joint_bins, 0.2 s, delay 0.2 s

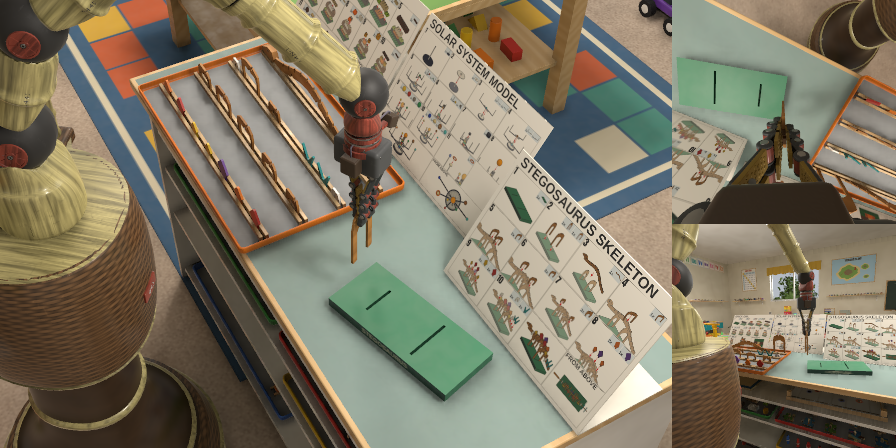R joints -12 18 28 92 0 42 127, 593 116 195, 0 0 -100, -90 43 0, 4. Torso joints 246. Camera 743 -1068 1466, -11 67 -74, 99 16 -1

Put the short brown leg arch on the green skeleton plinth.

135 134 128 123 128 126 132 1 128
